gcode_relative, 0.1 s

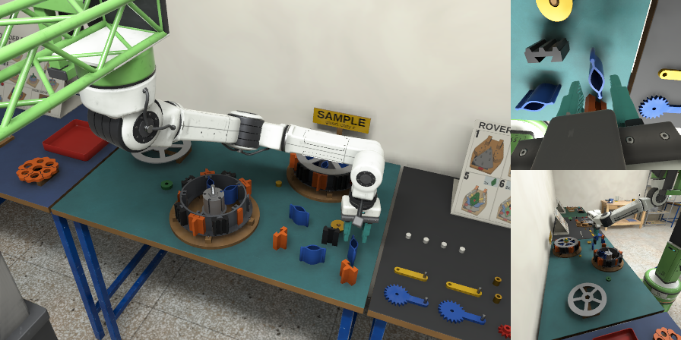R 640 -439 85, 0 0 -100, 30 -96 0, 38. Base. Camera -287 -543 984, 73 32 -60, 40 -92 0

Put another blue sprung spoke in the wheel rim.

G91 G1 X-0.2 Y-0.5 Z-2.2
